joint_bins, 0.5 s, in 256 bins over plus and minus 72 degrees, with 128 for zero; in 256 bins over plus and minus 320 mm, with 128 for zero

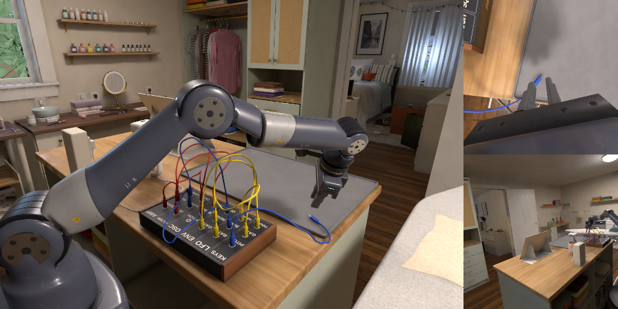R joints 30 62 37 23 83 23, 649 -241 82, 17 35 -92, 81 49 34, 23. Torso joints 459. Base. Camera -20 -544 470, 69 64 -34, 68 -74 -1

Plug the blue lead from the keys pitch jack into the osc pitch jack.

138 142 117 157 140 187 52 128 128 128 128
